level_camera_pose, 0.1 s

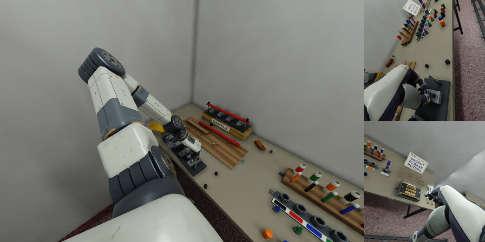R 461 175 -431, 0 100 0, 92 0 40, 96, tips 15 -12 123, 21 106 124, 4 106 125, -13 107 122, -28 104 102. L 56 536 402, 1 100 0, -97 1 26, 0, tips 15 -37 124, 17 -58 125, 7 -45 63, -10 -42 56, -22 -41 51. Base. Head 67 36. Camera 608, 0 59 81, 100 0 0
R615544142500600500592500540096t500500500i500500500m500500500r500500500l500500500 L514634351501600500403501526000t500500500i500500500m500500500r500500500l500500500 B500500500 E500500

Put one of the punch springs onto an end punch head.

L514635351500600500403500526000t502489497i501512496
